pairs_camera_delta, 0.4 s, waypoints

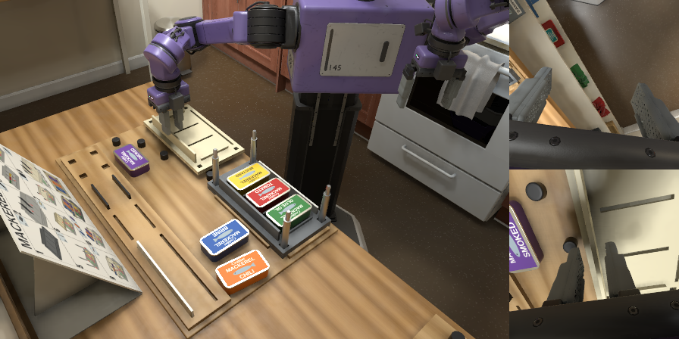R -219 -115 1113, -4 74 67, 76 -41 50, 28. L 382 -155 943, -4 74 67, 100 0 6, 94. Base. Camera 757, 4 -74 -67

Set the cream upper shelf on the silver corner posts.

R: position x=-4 y=+30 z=+28 rotation rx=+0.0 ry=+0.0 rz=-0.1 | L: position x=+0 y=+1 z=+0 | base forward=+0 left=+0 turn_left=+0.0
